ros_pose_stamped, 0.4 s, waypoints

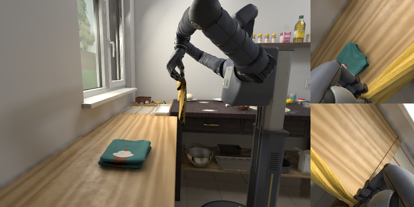R 366 -260 1179, -43 -21 -88, 90 0 -44, 0, tips 15 37 125, 21 52 126, 1 52 127, -13 47 122, -28 49 110. L 366 119 1180, -43 21 -88, -90 0 44, 0, tips 15 -38 125, 22 -53 126, 5 -51 127, -13 -47 122, -28 -49 109. Base. Camera 377 980 1206, 13 -98 -17, -99 -13 0
right_pose: {position: {x: 0.3658, y: -0.2604, z: 1.1788}, orientation: {x: -0.667, y: -0.703, z: 0.232, w: 0.088}}
right_gripper: {position: 0.0003}
right_thumb: {thumb_x: 0.0148, thumb_y: 0.0365, thumb_z: 0.1254}
right_index: {index_x: 0.0214, index_y: 0.0523, index_z: 0.1262}
right_middle: {middle_x: 0.0011, middle_y: 0.0515, middle_z: 0.1266}
right_ring: {ring_x: -0.0128, ring_y: 0.0474, ring_z: 0.1216}
right_little: {little_x: -0.0281, little_y: 0.0493, little_z: 0.1095}
left_pose: {position: {x: 0.3658, y: 0.1191, z: 1.1798}, orientation: {x: 0.668, y: -0.703, z: -0.231, w: 0.086}}
left_gripper: {position: 0.0000}
left_thumb: {thumb_x: 0.0155, thumb_y: -0.0384, thumb_z: 0.1252}
left_index: {index_x: 0.0220, index_y: -0.0531, index_z: 0.1262}
left_middle: {middle_x: 0.0048, middle_y: -0.0507, middle_z: 0.1273}
left_ring: {ring_x: -0.0126, ring_y: -0.0468, ring_z: 0.1220}
left_little: {little_x: -0.0278, little_y: -0.0489, little_z: 0.1091}
base: {forward: 0.0000, left: 0.0000, turn_left: 0.000}

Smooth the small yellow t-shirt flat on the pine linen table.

right_pose: {position: {x: 0.3684, y: -0.2608, z: 1.1375}, orientation: {x: -0.669, y: -0.700, z: 0.234, w: 0.089}}
right_gripper: {position: 0.0000}
right_thumb: {thumb_x: 0.0206, thumb_y: 0.0777, thumb_z: 0.1027}
right_index: {index_x: 0.0183, index_y: 0.0266, index_z: 0.1133}
right_middle: {middle_x: 0.0049, middle_y: 0.0384, middle_z: 0.1192}
right_ring: {ring_x: -0.0128, ring_y: 0.0473, ring_z: 0.1216}
right_little: {little_x: -0.0279, little_y: 0.0498, little_z: 0.1095}
left_pose: {position: {x: 0.3676, y: 0.1178, z: 1.1383}, orientation: {x: 0.668, y: -0.703, z: -0.230, w: 0.086}}
left_thumb: {thumb_x: 0.0206, thumb_y: -0.0791, thumb_z: 0.1028}
left_index: {index_x: 0.0187, index_y: -0.0304, index_z: 0.1151}
left_middle: {middle_x: 0.0050, middle_y: -0.0357, middle_z: 0.1191}
left_ring: {ring_x: -0.0126, ring_y: -0.0467, ring_z: 0.1220}
base: {forward: -0.0001, left: 0.0000, turn_left: 0.001}
